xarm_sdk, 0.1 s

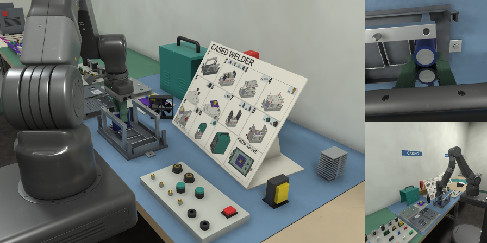R 344 322 854, 1 0 -100, -2 100 0, 27. Base. Camera -75 -642 1339, 51 74 -44, 83 -56 0
arm.set_servo_cartesian([344.1, 321.9, 853.5, 180.0, 0.8, -178.9])
arm.set_gripper_position(210)
base.move(0.0, 0.0, 0.0)

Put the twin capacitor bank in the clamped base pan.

arm.set_servo_cartesian([343.9, 321.9, 853.9, 180.0, 0.8, -178.9])
arm.set_gripper_position(326)
base.move(-0.1, 0.2, 0.0)
